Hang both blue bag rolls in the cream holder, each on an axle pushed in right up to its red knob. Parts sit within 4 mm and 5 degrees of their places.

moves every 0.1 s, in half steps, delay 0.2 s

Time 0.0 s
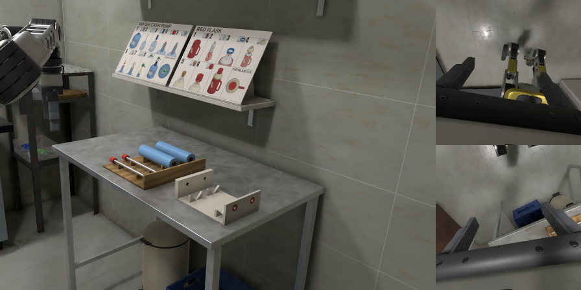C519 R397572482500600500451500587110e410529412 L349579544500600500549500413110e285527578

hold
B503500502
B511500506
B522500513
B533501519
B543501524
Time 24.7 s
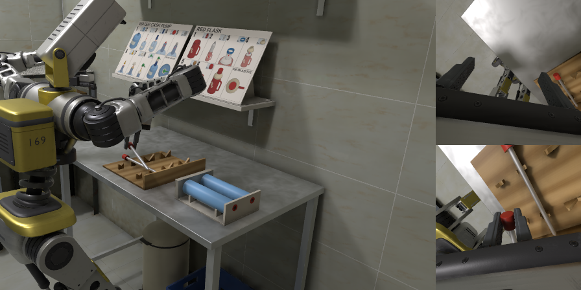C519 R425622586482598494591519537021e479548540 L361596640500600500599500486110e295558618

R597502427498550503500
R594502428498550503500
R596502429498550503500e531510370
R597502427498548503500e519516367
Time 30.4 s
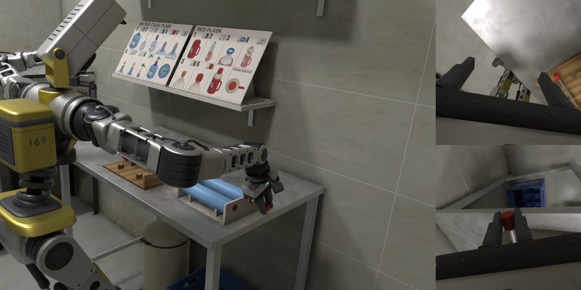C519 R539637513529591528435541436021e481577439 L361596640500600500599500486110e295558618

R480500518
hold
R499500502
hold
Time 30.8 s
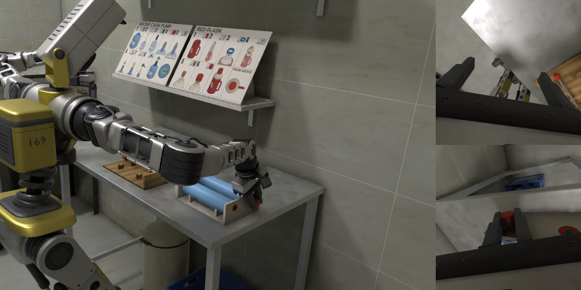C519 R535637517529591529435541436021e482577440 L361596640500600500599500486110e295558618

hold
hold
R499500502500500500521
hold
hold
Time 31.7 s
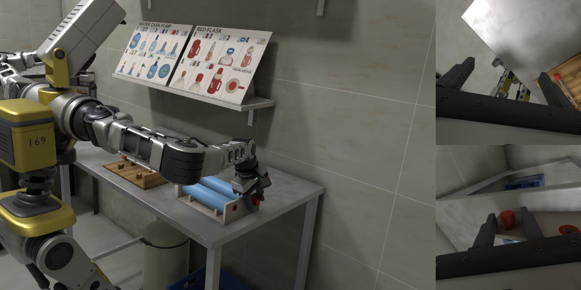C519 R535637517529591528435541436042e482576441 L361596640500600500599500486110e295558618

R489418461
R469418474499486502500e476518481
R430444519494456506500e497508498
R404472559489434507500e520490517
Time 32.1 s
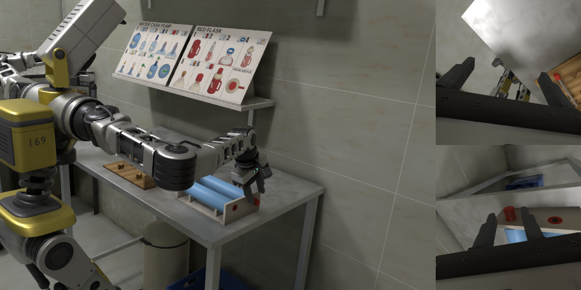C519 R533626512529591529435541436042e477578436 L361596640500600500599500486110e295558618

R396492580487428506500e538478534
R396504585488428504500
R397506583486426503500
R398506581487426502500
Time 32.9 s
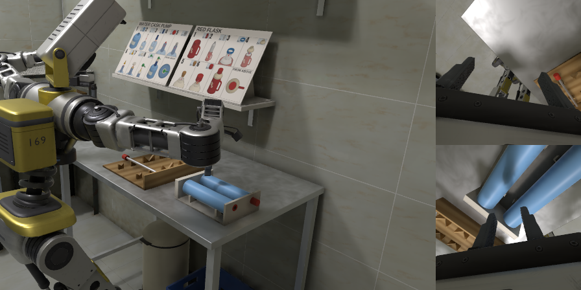C519 R492619540496597523519524405042e492569455 L361596640500600500599500486110e295558618

R405504581491428492500e519460647
R405506581491428492500e505470652
R405504581493428491500e486474652
R405504581494428490500
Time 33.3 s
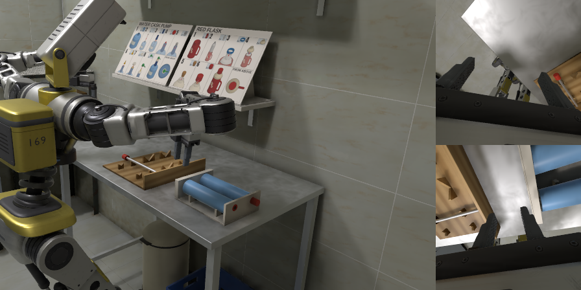C519 R471620558491599509568513428042e500559485 L361596640500600500599500486110e295558618

R409504583498428487500
R409504586498428487500
R409502586501428487500
R408504584503428488500
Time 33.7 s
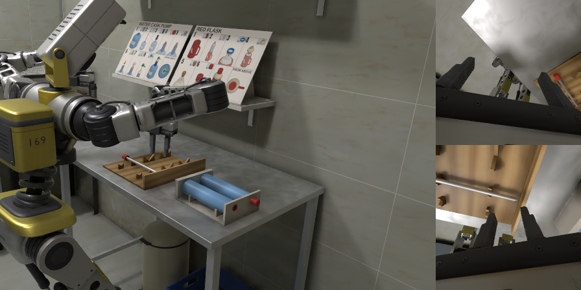C519 R450621576497600500597503476042e494554519 L361596640500600500599500486110e295558618

R408504587504428489500
R410502588507430488500e409502583
R413502583509434489500e408502568
R427502571508442491500
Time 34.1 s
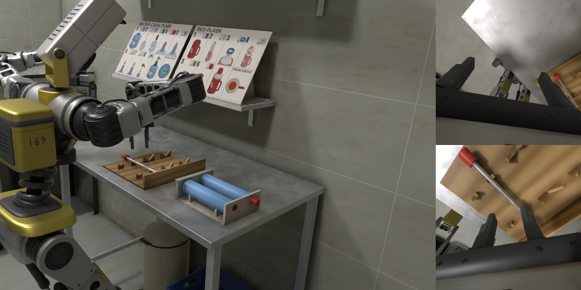C519 R426622597508600502592492537042e471555549 L361596640500600500599500486110e295558618

R450502552506460494500
R473500533505476499500
R491500515
hold
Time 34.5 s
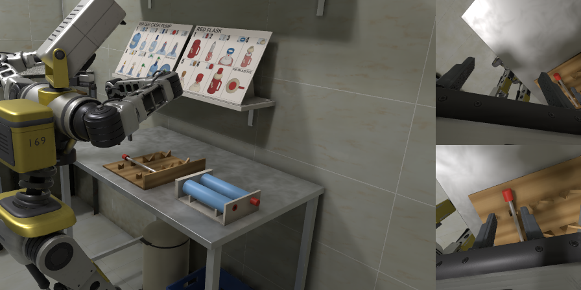C519 R412623610511599510571485569042e458557557 L361596640500600500599500486110e295558618

hold
R505522503
R506546506
R507566509
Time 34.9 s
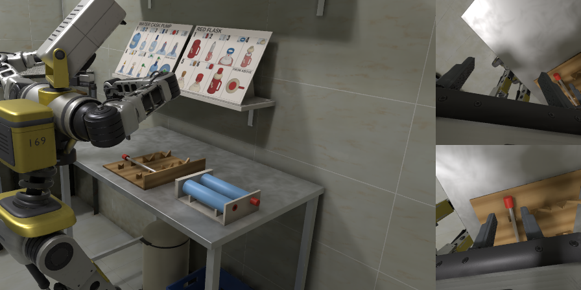C519 R411623611511599511570485570042e458558558 L361596640500600500599500486110e295558618

R509578508
R509568508
R506548506
R502524504
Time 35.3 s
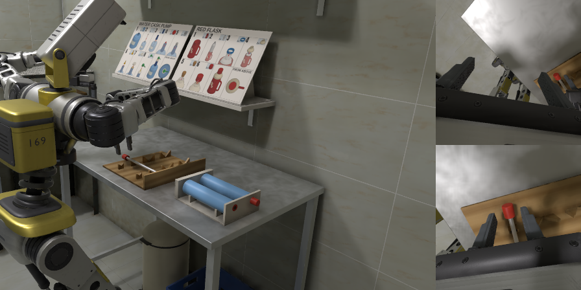C519 R413639613511599511570485570042e458566559 L361596640500600500599500486110e295558618

R502508501
hold
hold
R500498500500500500460
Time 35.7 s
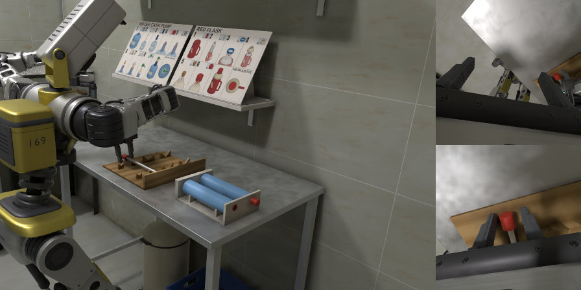C519 R414643614511599511570484570042e458568560 L361596640500600500599500486110e295558618

R500498500500500500460
R500500500500500500463
hold
hold
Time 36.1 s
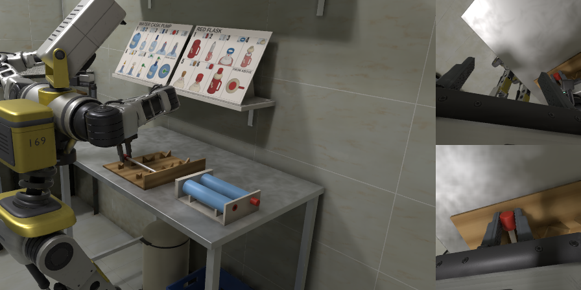C519 R414643614511599511570484570021e458568560 L361596640500600500599500486110e295558618

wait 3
R500480500
R500456500
R504426498500502500500
R512410488498506499500
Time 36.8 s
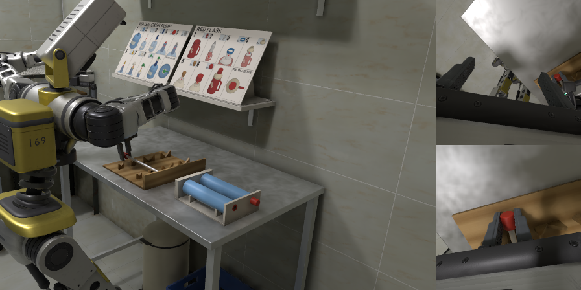C519 R414638614511599511570484570021e458566559 L361596640500600500599500486110e295558618

R538426460497522501500
R565456430495538504500
R579480414496546507500
R583494412496550507500
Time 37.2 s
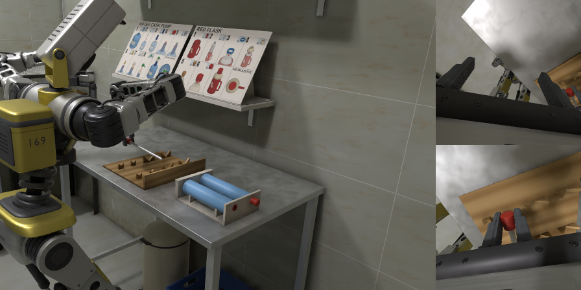C519 R422623605511599508580486558021e468556552 L361596640500600500599500486110e295558618

R584502410494552506500
R584502410494550506500e573490413
R584502410497550505500e567492403
R584504410499550506500e562500393
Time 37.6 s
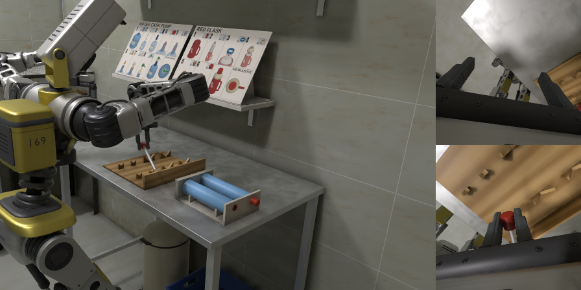C519 R438622588508600503596491528021e482554539 L361596640500600500599500486110e295558618

R584504410498550508500e554506383
R583502412498552508500e543510377
R583504412499552506500e533516371
R583502412499550506500e521520363
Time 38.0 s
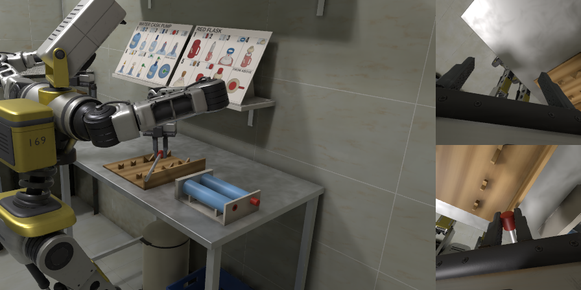C519 R456622568503600501599497490021e496554514 L361596640500600500599500486110e295558618

R583502412500550507500e507530364
R584502415501550505500e494534361
R585504413501550505500e479536371
R585504413501550505500e468540378
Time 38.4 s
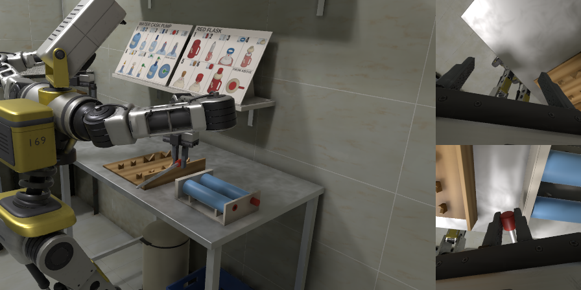C519 R477623546498600502586503449021e500560477 L361596640500600500599500486110e295558618

R584502415504550505500e459544389
R584502415504550505500
R586502414502550504500
R586502414503550502500
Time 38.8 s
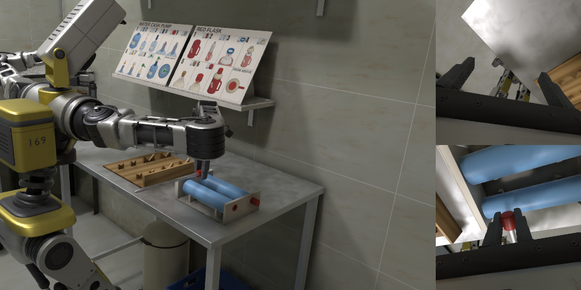C519 R495623527495600507560509421021e491570452 L361596640500600500599500486110e295558618

R586502414506550501500
R586502414506550501500e459532459
R588502415503550502500e469526470
R588502415504550500500e474522477
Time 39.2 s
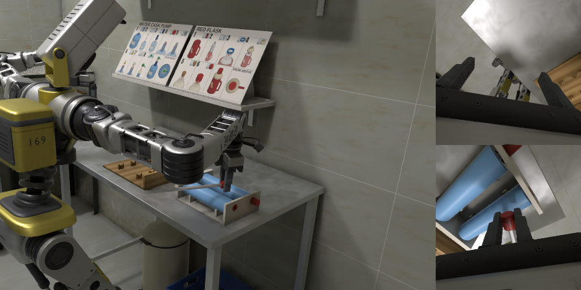C519 R512623511496599513530514406021e482576441 L361596640500600500599500486110e295558618

R586502414505550499500
R588502415507550500500
R590500416505550499500
R589500413505550499500
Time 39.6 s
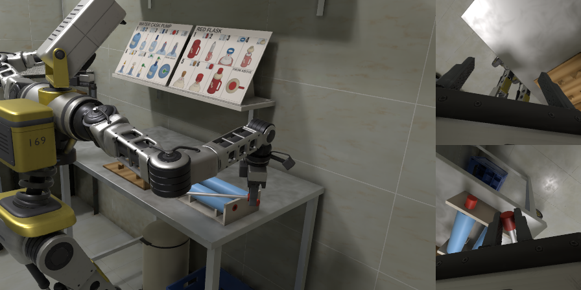C519 R531623492501598518493518402021e476581435 L361596640500600500599500486110e295558618

R589500413505550496500e513496510
R589502413505550496500e519494516
R590504416505550496500e528484524
R583512424503548495500e526482527
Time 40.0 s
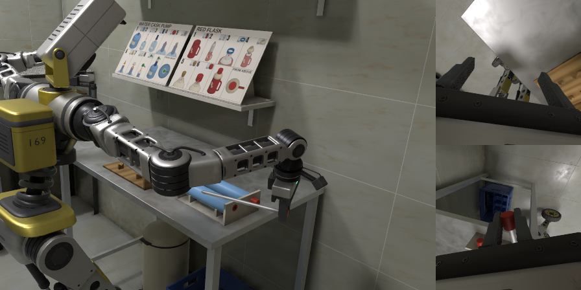C519 R550624472510597521457523413021e477580436 L361596640500600500599500486110e295558618

R551540454501536494500
R519562484500522496500
R499558502501510498500
R491540511
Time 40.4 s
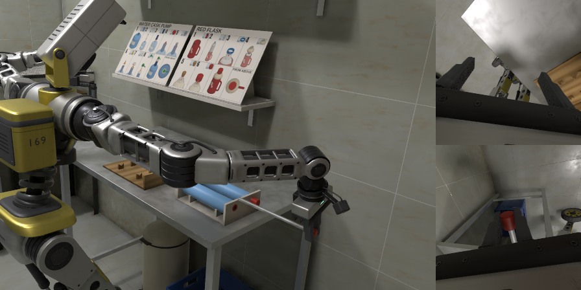C519 R563632459519596519432527432021e481578440 L361596640500600500599500486110e295558618

R493520508500500500500
R498506503
hold
hold
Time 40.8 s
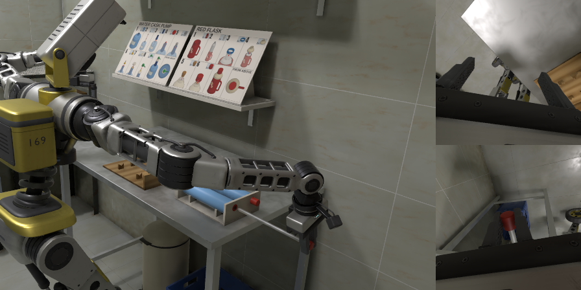C519 R562638460520596519431528433021e480578439 L361596640500600500599500486110e295558618

R498498503
R494498506
R487500511
R483500518
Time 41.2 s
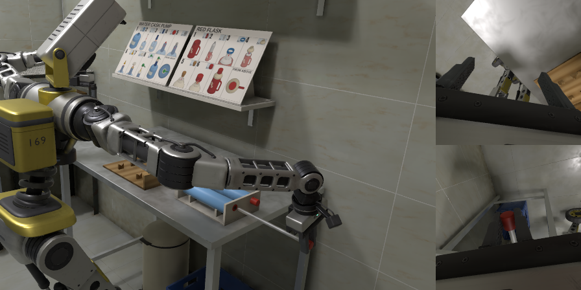C519 R562638461520596519432528433021e480578439 L361596640500600500599500486110e295558618

R480498521
R479498520
R487500513
R495500504
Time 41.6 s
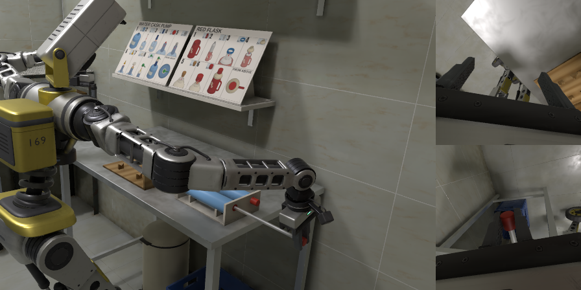C519 R558637465520596519432528432021e478579437 L361596640500600500599500486110e295558618

hold
hold
hold
hold
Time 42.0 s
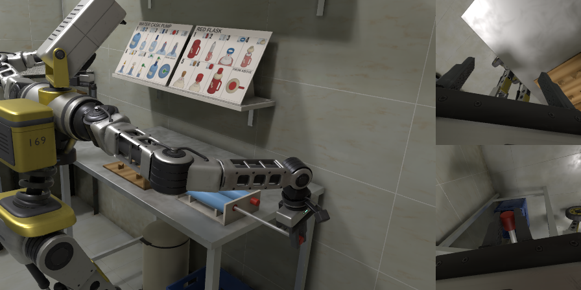C519 R557638466520596519431528433021e477580436 L361596640500600500599500486110e295558618

hold
hold
hold
hold
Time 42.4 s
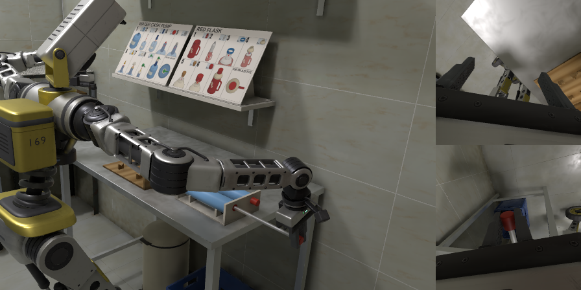C519 R557638466520596519431528433021e477580436 L361596640500600500599500486110e295558618

hold
hold
hold
hold
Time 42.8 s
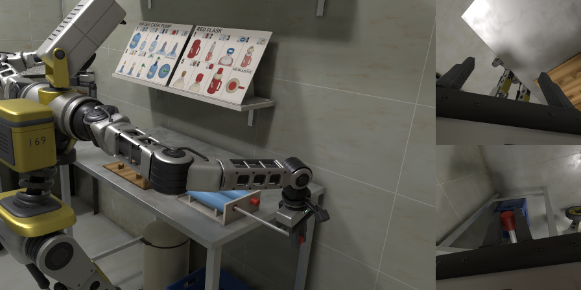C519 R557638466520596519432528433021e477580436 L361596640500600500599500486110e295558618

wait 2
R484500516
R466500533e480516486
R448498553
R433498569
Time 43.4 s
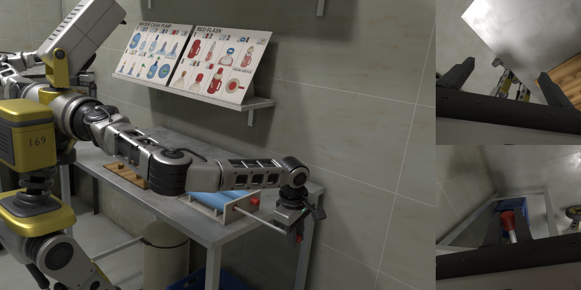C519 R555638468520596519432528433021e476580435 L361596640500600500599500486110e295558618

R423500578
R421500578e485510491
R421500578
R424500576
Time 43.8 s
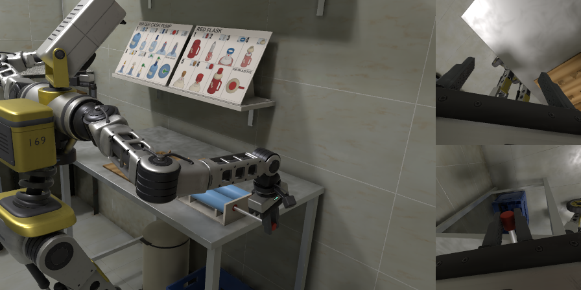C519 R540638483521596519432528433021e470582431 L361596640500600500599500486110e295558618

R437500563
R452500548
R465500535
R477498523
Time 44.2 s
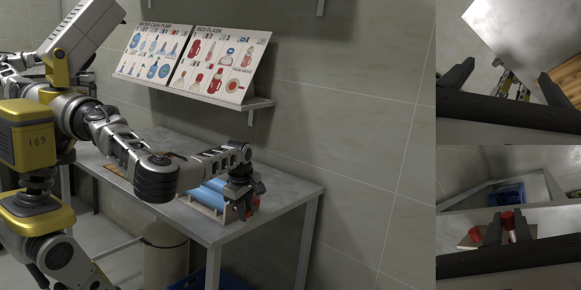C519 R524638500521596519432528433021e470582431 L361596640500600500599500486110e295558618

R488498512
Re500504500
R499500502
hold
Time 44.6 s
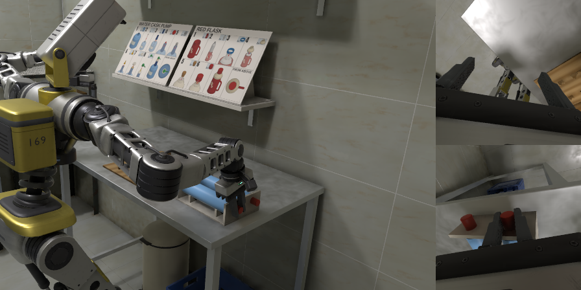C519 R520638503520596519431528433021e471581431 L361596640500600500599500486110e295558618

hold
hold
hold
hold
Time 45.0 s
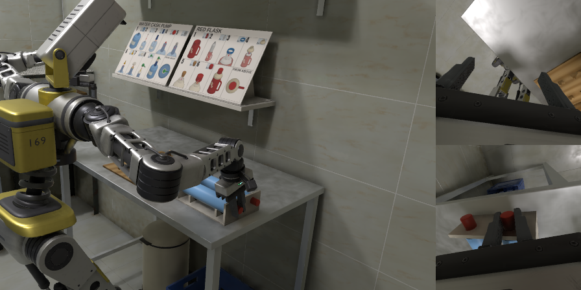C519 R521638503520596519431528433021e471582431 L361596640500600500599500486110e295558618

hold
hold
hold
hold
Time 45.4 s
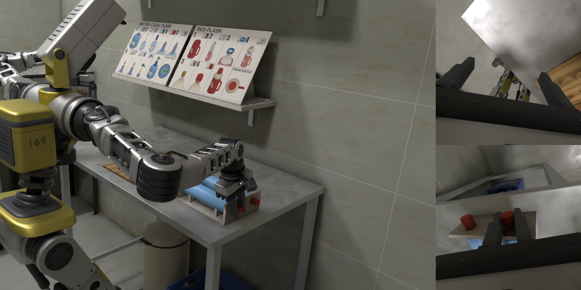C519 R521638503520596519431528433021e471582431 L361596640500600500599500486110e295558618

hold
hold
hold
hold
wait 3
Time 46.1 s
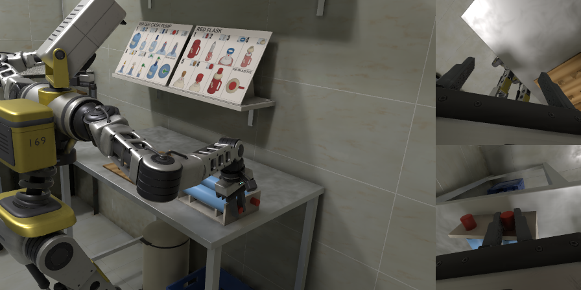C519 R521638503520596519431528433021e471582431 L361596640500600500599500486110e295558618

hold
hold
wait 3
R499500502500500500521
hold
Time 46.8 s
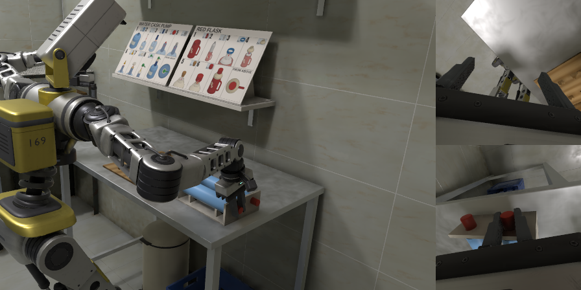C519 R521638503520596519432528433021e471582431 L361596640500600500599500486110e295558618

hold
hold
R500494496
R498478492
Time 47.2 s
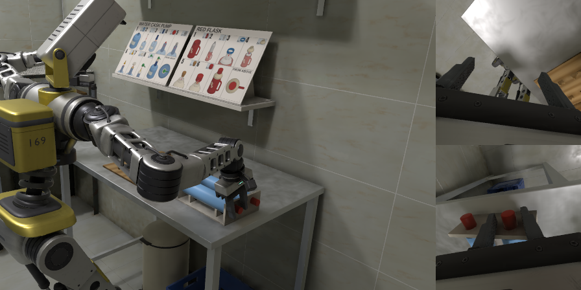C519 R520638503520596519432528433042e471582431 L361596640500600500599500486110e295558618

R497458486
R496436479e485510491
R503426472e489516496
R516428465
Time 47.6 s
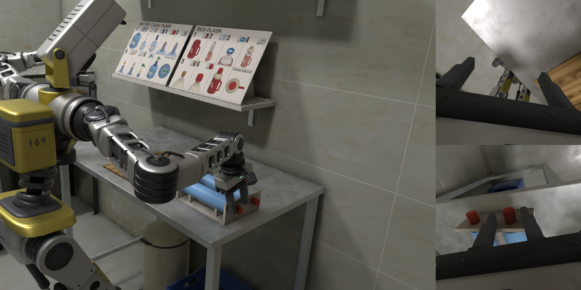C519 R520631501520596519431528433042e469582430 L361596640500600500599500486110e295558618

R525444466
R523464474
R516480484
hold
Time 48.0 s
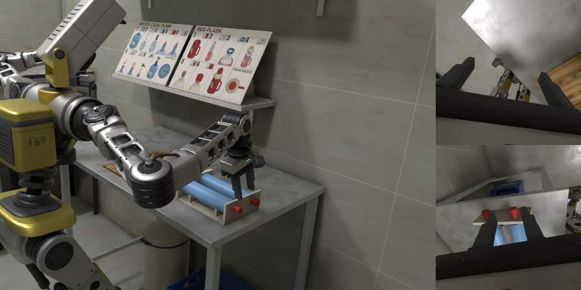C519 R523617494520596519431528433042e468584430 L361596640500600500599500486110e295558618

R501498498
hold
R500500500
hold
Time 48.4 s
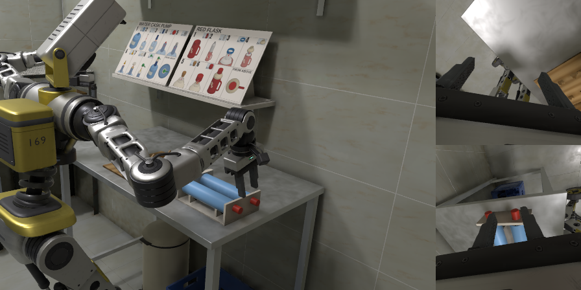C519 R525615492520596519432528433042e468584430 L361596640500600500599500486110e295558618

hold
hold
hold
hold
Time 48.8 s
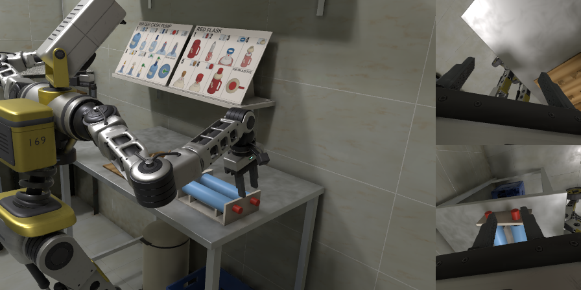C519 R525615492520596519431528433042e468584430 L361596640500600500599500486110e295558618

hold
hold
hold
hold
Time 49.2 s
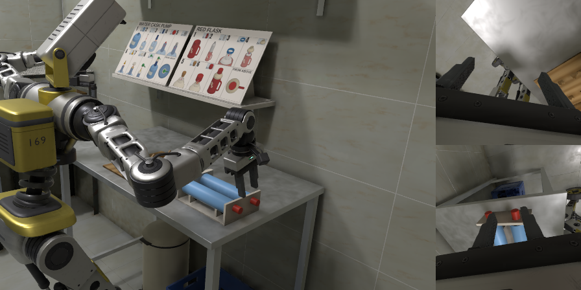C519 R525615492520596519431528433042e468584430 L361596640500600500599500486110e295558618

done
